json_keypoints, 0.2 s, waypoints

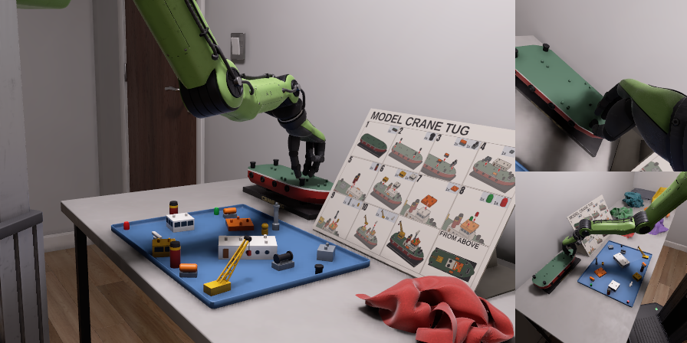R 601 -342 105, 0 0 -100, 88 -47 0, 17, tips 15 31 124, 24 63 125, 6 63 125, -10 40 65. Base. Camera -689 -659 397, 93 31 -22, 32 -95 2
{"arm": {"points": [600.7, -342.1, 225.2, 584.6, -333.3, 105.2, 617.7, -350.9, 105.3], "thumb": [15.3, 30.7, 124.1], "index": [23.6, 63.1, 125.4], "middle": [6.4, 63.3, 125.2], "ring": [-10.0, 40.3, 65.3]}, "base": [0.0, 0.0, 0.000]}

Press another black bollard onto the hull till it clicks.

{"arm": {"points": [614.0, -352.3, 226.0, 597.8, -343.3, 106.0, 630.8, -361.4, 106.1], "thumb": [15.4, 30.5, 124.1], "index": [23.5, 63.4, 125.5], "middle": [6.3, 64.2, 125.2], "ring": [-10.0, 40.4, 65.2]}, "base": [-0.1, 0.0, 0.000]}
